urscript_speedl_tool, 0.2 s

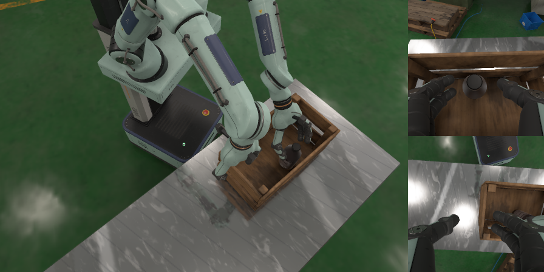R 92 822 319, 0 100 0, 76 0 65, 70, tips 0 -47 176, 15 45 178, -15 45 178. L 322 947 442, 34 81 -47, -76 -5 -65, 89, tips 0 57 176, 15 -55 178, -15 -55 178. Camera 1889, 0 89 46, 100 0 0

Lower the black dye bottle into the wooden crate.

speedl(in_tool([0.000, 0.000, 0.000, 0.00, 0.00, 0.00]), a=5) # right
rq_move(137) # right
set_thumb([0.000, 0.000, 0.000]) # right
set_index([0.000, 0.000, 0.000]) # right
set_middle([0.000, 0.000, 0.000]) # right
speedl(in_tool([0.132, 0.011, -0.183, 0.00, 0.00, 0.00]), a=5) # left
rq_move(103) # left
set_thumb([0.000, 0.000, 0.000]) # left
set_index([0.000, 0.000, 0.000]) # left
set_middle([0.000, 0.000, 0.000]) # left
